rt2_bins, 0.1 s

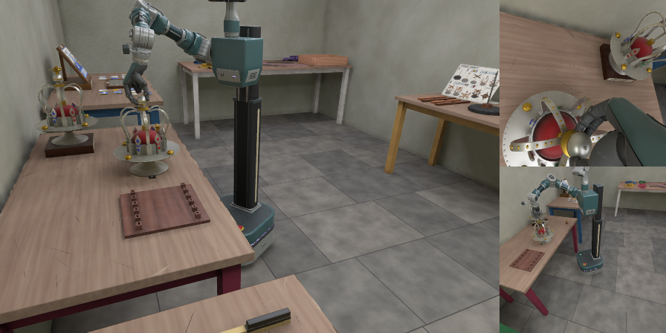R 583 -37 1019, -13 36 -92, 30 -87 -38, 29, tips 13 26 124, 24 69 125, 7 70 125, -10 42 56, -22 42 51. Base. Camera 1420 993 1308, -77 -49 -40, -55 84 3

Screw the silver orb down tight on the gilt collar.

0 128 128 128 127 128 118 217 128 128 128 128 128 128 128 128 128 128 128 128 128 128 128 128 128 128
